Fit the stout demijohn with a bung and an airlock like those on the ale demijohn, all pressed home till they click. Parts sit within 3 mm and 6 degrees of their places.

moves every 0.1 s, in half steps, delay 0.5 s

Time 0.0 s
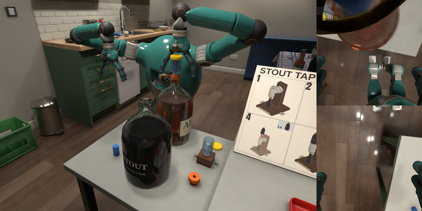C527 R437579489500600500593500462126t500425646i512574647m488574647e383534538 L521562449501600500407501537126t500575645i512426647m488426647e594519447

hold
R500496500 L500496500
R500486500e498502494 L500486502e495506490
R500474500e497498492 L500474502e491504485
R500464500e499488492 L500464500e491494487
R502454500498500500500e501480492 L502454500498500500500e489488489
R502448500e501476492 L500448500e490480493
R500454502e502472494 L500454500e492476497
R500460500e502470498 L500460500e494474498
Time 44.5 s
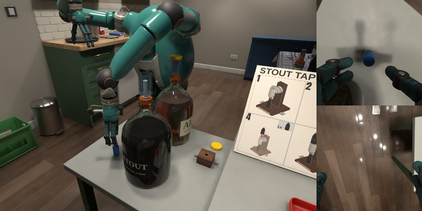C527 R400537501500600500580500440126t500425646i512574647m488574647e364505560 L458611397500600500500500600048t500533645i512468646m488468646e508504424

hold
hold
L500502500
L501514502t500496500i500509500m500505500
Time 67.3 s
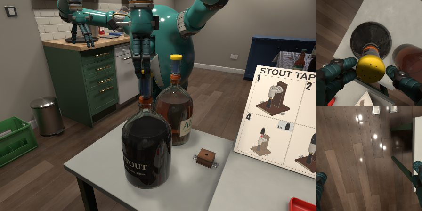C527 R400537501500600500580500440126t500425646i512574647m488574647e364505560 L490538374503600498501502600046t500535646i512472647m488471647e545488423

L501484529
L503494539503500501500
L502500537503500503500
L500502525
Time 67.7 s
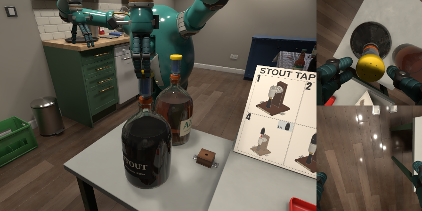C527 R400537501500600500580500440126t500425646i512574647m488574647e364505560 L490536374503600498501502600051t500535646i512467647m488467647e545488423

L499502511
hold
L500500500
hold
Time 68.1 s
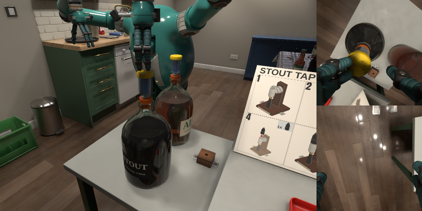C527 R400537501500600500580500440126t500425646i512574647m488574647e364505560 L490533379501600499501501600051t500535646i512467647m488467647e549486424

L500502500
L500508500
L500512500
L500512500
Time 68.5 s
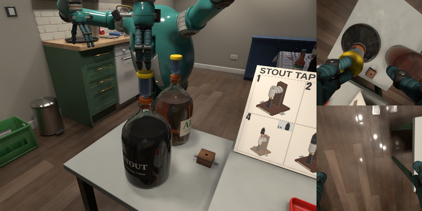C527 R400537501500600500580500440126t500425646i512574647m488574647e364505560 L490533383500600500501500600051t500535646i512467647m488467647e551486424

L500510500
L500514500e501496502
L500518500e500498500
L500522500
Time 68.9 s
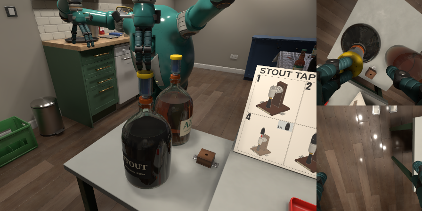C527 R400537501500600500580500440126t500425646i512574647m488574647e364505560 L490535383500600500501500600051t500535646i512467647m488467647e551487424

L501526497
L500528500
L500532500
L500538500i500499501
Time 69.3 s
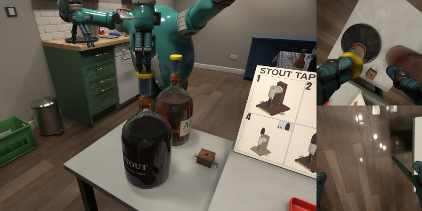C527 R400537501500600500580500440126t500425646i512574647m488574647e364505560 L490535383500600499501501600051t500535646i512467646m488467646e552486424

L500542500
R498502494 L498502494500500500500
L498502494502500499500i500498502m500499503
hold
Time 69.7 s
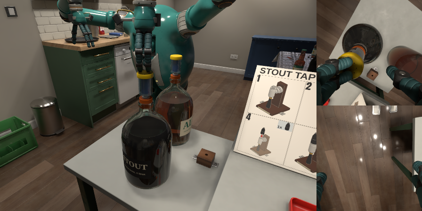C527 R400537501500600500580500440126t500425646i512574647m488574647e364505560 L490536383499600497501503600051t500535646i512467646m488467645e552486424

R501496502 Li500499501
hold
Li500501500
Lt500502500i500499500m500497501
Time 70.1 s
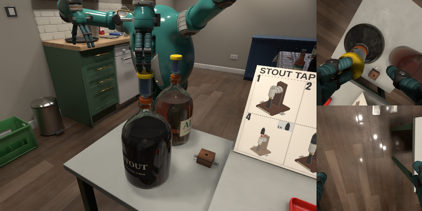C527 R400538501500600500580500440126t500425646i512574647m488574647e364506560 L490536382500600494501506600051t500535646i512467646m488467646e553486425

L502496499t500504500i500496499m500493500
L503480501t500504500m500492500
L511462507503498501500m500495500
L525452517504496501500i500499500m500500499
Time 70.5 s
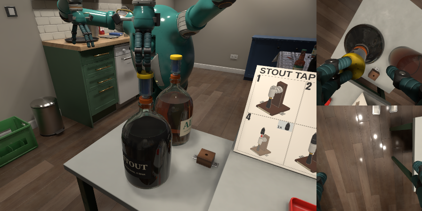C527 R400537501500600500580500440126t500425646i512574647m488574647e364505560 L490536382499600495501505600052t500535646i512465647m488467647e553486424

L548460530504494499500
L567474543504494499500
L577490548504494499500
L575500548504496499500
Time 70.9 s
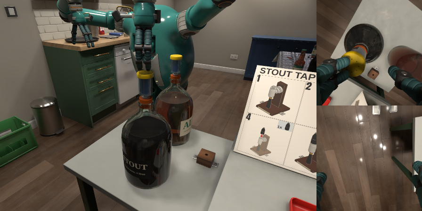C527 R400537501500600500580500440126t500425646i512574647m488574647e364506560 L490533382499600496501504600060t500538646i512462647m488461647e552486425

L568506545504496499500
L559510537504496499500
L545510527504496499500
L532508519
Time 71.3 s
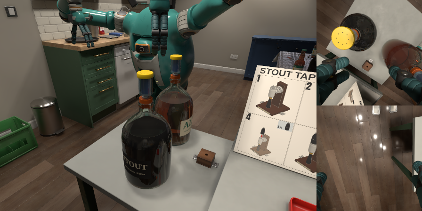C527 R400537501500600500580500440126t500425646i512574647m488574647e364505560 L500525388500600498497502600060t500539646i512462647m488462646e562484428

L516504509
L505502503
hold
hold
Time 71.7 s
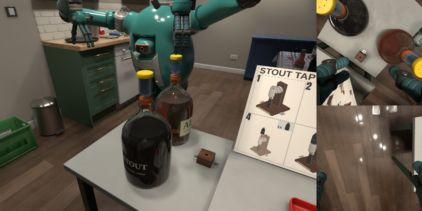C527 R400537501500600500580500440126t500425646i512574647m488574647e364505560 L516526399500600500493500600060t500539646i512462647m488462646e577486435

hold
hold
hold
hold
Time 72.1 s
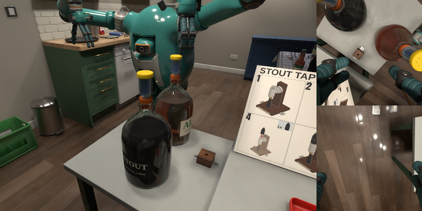C527 R400537501500600500580500440126t500425646i512574647m488574647e364505560 L519527401500600501492499600060t500539646i512462647m488462646e582487437

hold
hold
hold
hold
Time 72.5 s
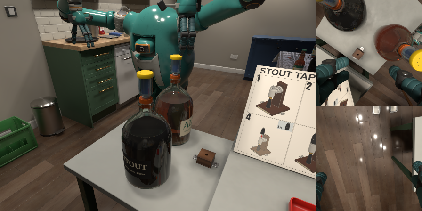C527 R400537501500600500580500440126t500425646i512574647m488574647e364505560 L519527401500600501492499600060t500539646i512462647m488462646e581487437

hold
hold
hold
hold
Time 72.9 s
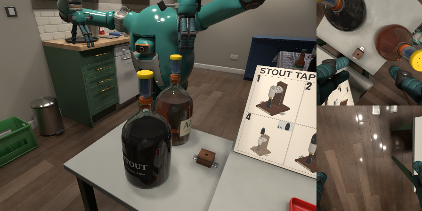C527 R400537501500600500580500440126t500425646i512574647m488574647e364505560 L519527401500600501492499600060t500539646i512462647m488462646e581487437

hold
hold
hold
hold
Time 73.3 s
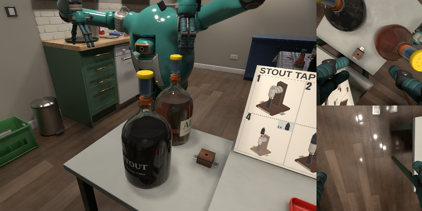C527 R400537501500600500580500440126t500425646i512574647m488574647e364505560 L519527401500600501492499600060t500539646i512462647m488462646e581487437

hold
hold
hold
hold
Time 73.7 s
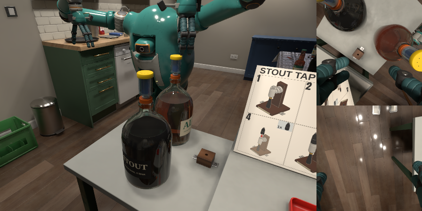C527 R400537501500600500580500440126t500425646i512574647m488574647e364505560 L519527401500600501492499600060t500539646i512462647m488462646e581487437

done
